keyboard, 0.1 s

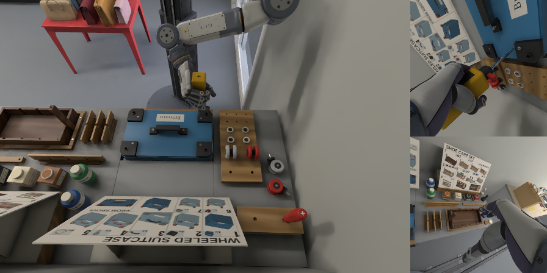R -430 258 571, 0 100 0, -63 0 -78, 96, tips 15 -12 123, 21 106 124, 4 106 125, -13 107 122, -28 104 102. L 25 542 446, 88 40 -23, 40 -41 82, 12, tips 16 -32 122, 26 -78 126, 5 -39 103, -9 -30 90, -20 -35 101. Base. Camera 723, 1 87 49, 100 -1 0

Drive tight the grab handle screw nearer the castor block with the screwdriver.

L> a13 r2 s14 e3 x11
